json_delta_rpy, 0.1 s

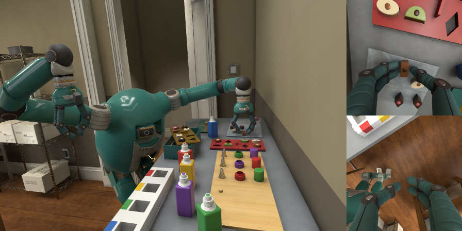R 332 -410 196, 0 0 -100, 11 -99 0, 12, tips 0 -15 145, 12 14 146, -12 14 147. L 512 314 30, 1 -1 -100, -77 -64 0, 25, tips 0 21 146, 12 -20 146, -12 -21 147. Base. Camera 1017 -602 378, -72 65 -23, 68 73 -9

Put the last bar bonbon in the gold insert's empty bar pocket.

{"left": {"grip": 0.11, "thumb": {"thumb_x": 0.0, "thumb_y": -3.1, "thumb_z": 0.0}, "index": {"index_x": 0.0, "index_y": 2.6, "index_z": 0.0}, "middle": {"middle_x": 0.0, "middle_y": 3.1, "middle_z": 0.0}}}
